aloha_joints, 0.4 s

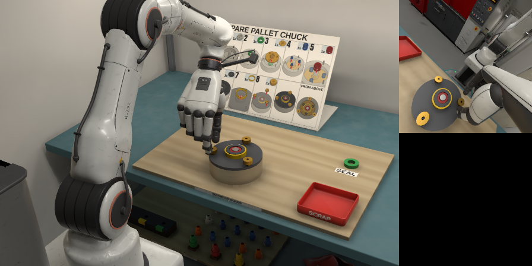R joints -7 29 88 -48 125 132, 522 21 103, 0 -2 -100, -98 -21 0, 22, tips 21 36 177, 22 97 178, 9 62 105, -14 57 94, -31 55 84. Torso joints 481. Base. Camera -450 -595 776, 72 49 -49, 53 -85 -6
[-0.125, 0.504, 1.528, -0.834, 2.182, 2.300, 0.16, 0.021, 0.036, 0.177, 0.022, 0.097, 0.178, 0.009, 0.062, 0.105, -0.014, 0.057, 0.094, -0.031, 0.055, 0.084, 0.481, 0.000, 0.000, 0.000]

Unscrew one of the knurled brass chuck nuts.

[0.012, 0.521, 1.518, -0.524, 2.125, 2.726, 0.09, 0.021, 0.042, 0.176, 0.022, 0.091, 0.178, 0.009, 0.062, 0.105, -0.014, 0.057, 0.094, -0.030, 0.056, 0.084, 0.481, 0.000, 0.000, 0.000]
